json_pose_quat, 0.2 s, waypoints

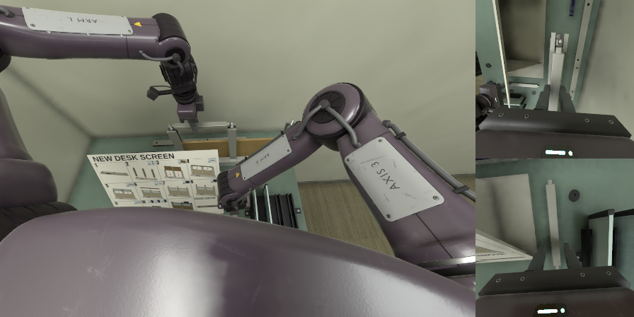R 305 65 46, 20 5 -98, 24 -97 0, 36. L 488 237 277, 0 0 -100, 97 24 0, 19. Base. Camera 121 15 773, 47 9 -88, 19 -98 0
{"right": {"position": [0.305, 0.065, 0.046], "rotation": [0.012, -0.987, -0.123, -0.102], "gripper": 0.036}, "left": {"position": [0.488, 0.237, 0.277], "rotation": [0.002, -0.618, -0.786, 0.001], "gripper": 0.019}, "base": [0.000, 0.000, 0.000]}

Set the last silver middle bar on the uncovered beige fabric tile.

{"right": {"position": [0.305, 0.064, 0.029], "rotation": [0.013, -0.987, -0.123, -0.102]}, "left": {"position": [0.489, 0.237, 0.267], "rotation": [0.002, -0.615, -0.789, 0.002], "gripper": 0.000}}
